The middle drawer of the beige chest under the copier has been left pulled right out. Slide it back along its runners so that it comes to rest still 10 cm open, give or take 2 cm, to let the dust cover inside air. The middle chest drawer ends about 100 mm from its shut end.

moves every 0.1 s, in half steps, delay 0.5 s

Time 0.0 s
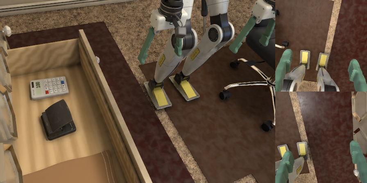C549 R531634405500600500408500460124e484549463 L609625418500600500408500460124e646555497

hold
E509500
E532499
E564498
E597497
E622497
E635496
E635496
E620497
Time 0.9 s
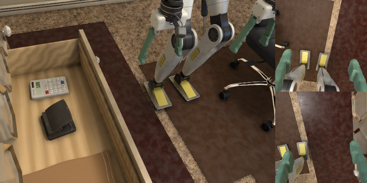C549 R531634405500600500408500460124e484549462 L609625418500600500408500460124e646555497

E593498
E557499
hold
hold
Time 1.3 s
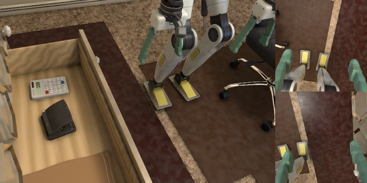C549 R531634405500600500408500460124e484549462 L609625418500600500408500460124e646555497

hold
hold
hold
hold
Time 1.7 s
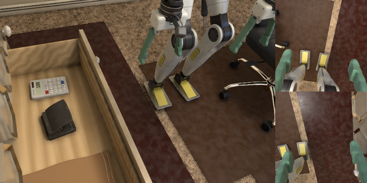C549 R531634405500600500408500460124e484549462 L609625418500600500408500460124e646555497

R492508496500500502460
R482518490498500504460
R466534482496500508460
R454548476494500512460
R446554472492500514460
R444554472492500516460
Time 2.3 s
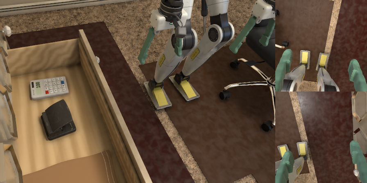C549 R531634405500600500408500460124e484549462 L609625418500600500408500460124e646555497

R444554474492498514460
R446554472492498514460
R446554474492500514460
R446554474492500514469
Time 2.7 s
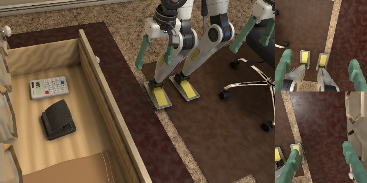C549 R524641401494600498408493460088e477546458 L609625418500600500408500460124e646555497

R446556476492500514500
R450554476492500514500
R464540484494498510500
R480524490496498506500
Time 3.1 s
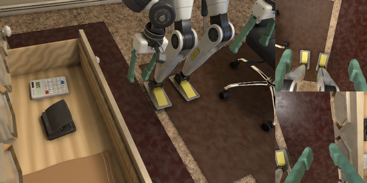C549 R514652396483598494410482460038e470542448 L609625418500600500408500460124e646555497

R492510496
hold
R500500500
hold
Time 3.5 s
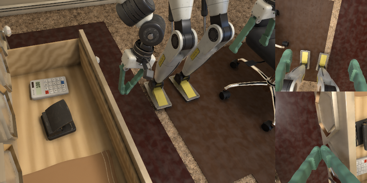C549 R500666389471595488413469462000e472542440 L609625418500600500408500460124e646555497

R498500500
R490498502
R478496502
R466496498
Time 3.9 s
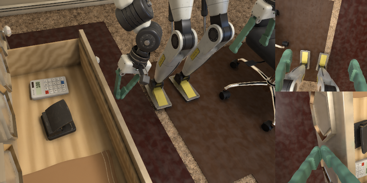C549 R498669388469594486414466462000e474543438 L609625418500600500408500460124e646555497

R460496492e482488492
R454498484
R438498476
R424498470
R418498468
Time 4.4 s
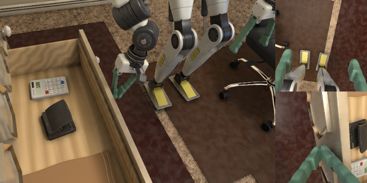C549 R495669388469594486414466462000e472542438 L609625418500600500408500460124e646555497

R414498466
R414498466
R414498466
R414498466
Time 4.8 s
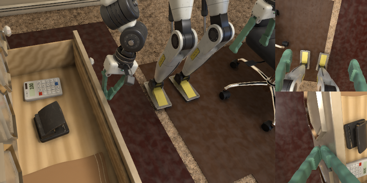C549 R485668385470594486414467462000e469539437 L609625418500600500408500460124e646555497

R414496466
R418496468
R428496472
R440496476
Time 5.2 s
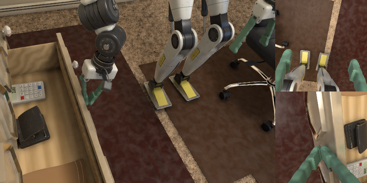C549 R469669378470594486414467462000e465536434 L609625418500600500408500460124e646555497

R458496484
R472496490
R484496494
hold
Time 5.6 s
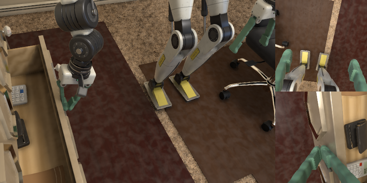C549 R454669371470594486414467462000e465534429 L609625418500600500408500460124e646555497

hold
R510494506
R532488514500500502540e482492512
R560480526500500502540
